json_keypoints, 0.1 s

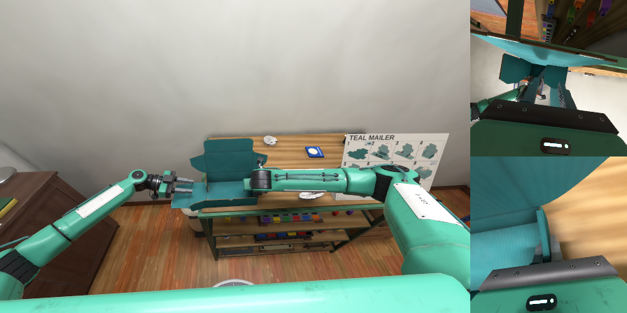R 555 -112 34, 48 -1 -88, 1 -100 1, 9. L 548 178 66, 3 -95 -32, 100 3 1, 40. Base. Camera 137 -4 662, 71 -4 -71, -5 -100 0
{"right": {"points": [498.2, -111.4, 139.9, 555.3, -97.5, 34.2, 555.6, -126.8, 34.6]}, "left": {"points": [544.7, 291.5, 104.9, 578.3, 178.8, 66.5, 518.6, 177.1, 65.9]}, "base": [0.0, 0.0, 0.000]}

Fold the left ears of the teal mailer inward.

{"right": {"points": [496.8, -109.6, 137.0, 555.4, -97.6, 32.0, 555.5, -125.5, 32.6]}, "left": {"points": [490.9, 313.6, 119.8, 524.2, 206.1, 68.5, 464.5, 204.4, 68.0]}, "base": [0.0, 0.1, 0.000]}
